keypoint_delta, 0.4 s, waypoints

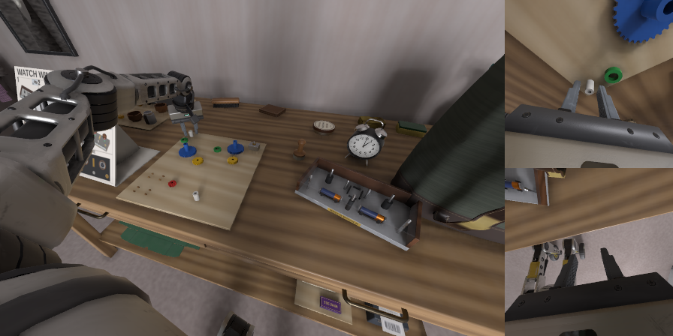R 390 227 41, 0 100 0, 95 0 -31, 44. L -250 364 646, -11 95 29, -93 0 -37, 32. Base. Head 27 41. Camera 1173, 0 66 76, 100 0 0

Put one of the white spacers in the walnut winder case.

R500500500496500501505500498 L500500500520499508479499492 B500500500 E499500
